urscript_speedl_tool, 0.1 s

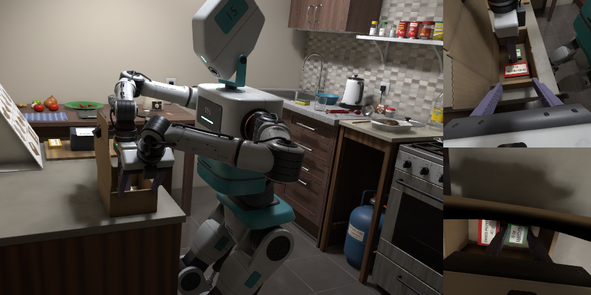R -266 515 1203, 0 100 0, -42 0 91, 54. L -197 452 1064, -25 81 53, 90 -1 44, 84. Base. Camera 1385, 2 28 96, 100 -9 0

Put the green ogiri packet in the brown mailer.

speedl(in_tool([-0.003, 0.002, -0.004, 0.00, 0.00, 0.00]), a=5) # right
rq_move(118) # right
speedl(in_tool([0.000, 0.000, 0.000, 0.00, 0.00, 0.00]), a=5) # left
rq_move(88) # left
set_base([0.000, 0.000, 0.00])
